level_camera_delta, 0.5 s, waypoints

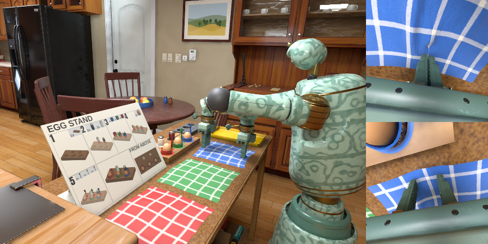R 136 449 1164, 0 100 0, 51 0 86, 37. L 307 459 1060, 0 100 -1, 51 1 86, 2. Base. Camera 1252, 1 28 96, 100 -4 0

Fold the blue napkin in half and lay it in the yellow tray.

R501502500500500500509 L500502499500500500498 B500500500
